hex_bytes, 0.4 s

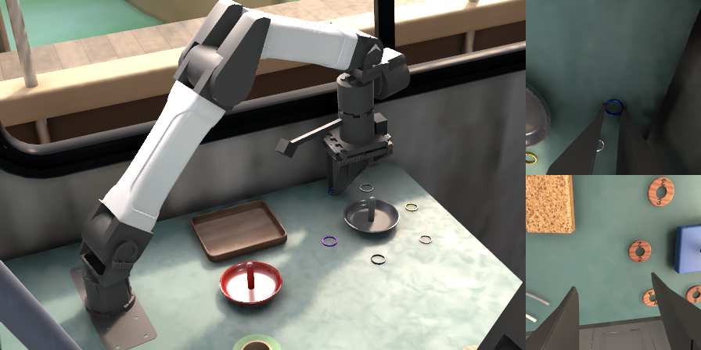R 335 589 402, -8 100 2, -46 -6 89, 75. L 97 698 1022, 6 100 2, -33 0 94, 18. Camera 710, -2 55 84, 100 4 0

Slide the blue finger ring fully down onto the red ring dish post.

80080080080080080000085E75F77C82586980EE5D
